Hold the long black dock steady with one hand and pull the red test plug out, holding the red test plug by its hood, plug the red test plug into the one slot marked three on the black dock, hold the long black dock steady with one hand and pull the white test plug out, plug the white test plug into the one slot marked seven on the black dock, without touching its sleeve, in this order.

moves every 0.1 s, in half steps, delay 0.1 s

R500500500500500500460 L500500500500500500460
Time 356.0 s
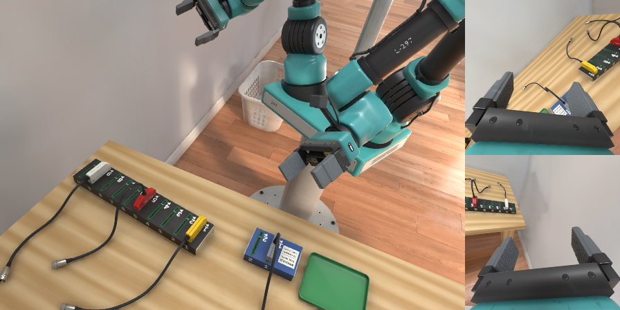C545 R475600475420528446441444559094 L542611350429528436464564568094

R496506489502502496460 L492504503503498499460
R490514475505502491460 L482508509507494499460
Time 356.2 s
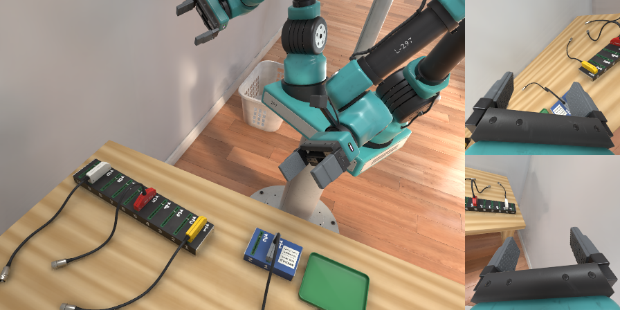C545 R475600474420529447441445559081 L542611350429529436464564568085

R481524450508504484460 L466514514513488500460
R472534427512508477460 L452520518520482501460
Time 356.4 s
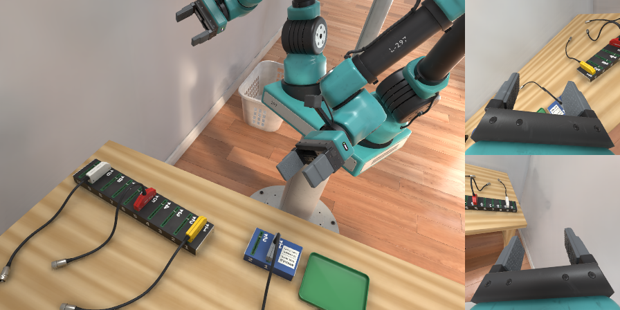C545 R473602471421533448439446558067 L540612351431531435462562569071

R466544413514510471460 L444528523526480502465
R465544410513510471460 L439528527527478500500
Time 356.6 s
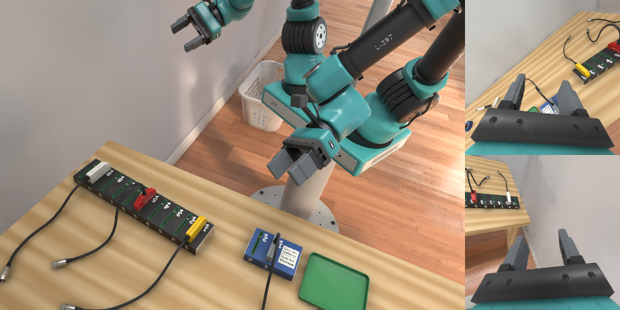C545 R469608460424546454436450558045 L532615354437538432455554572049

R464544408510508471460 L439528527527478500500
R466542409508506471464 L439528527526478502500
